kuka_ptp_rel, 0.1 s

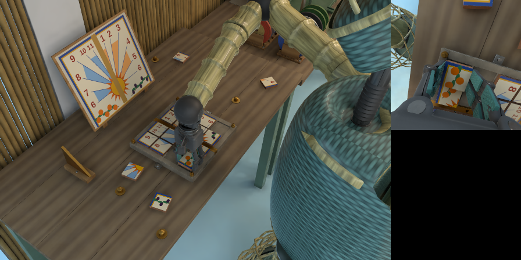R joints 98 17 75 124 -91 -75 6, 479 116 52, 0 0 -100, 98 18 0, 56. Torso joints 651. Base. Camera -109 682 1095, 47 -48 -74, -71 -71 0

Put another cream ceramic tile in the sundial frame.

PTP_REL {A1 -0.07, A2 -0.04, A3 -0.11, A4 -0.05, A5 -0.10, A6 0.08, A7 0.00}
GRIP(52.9)
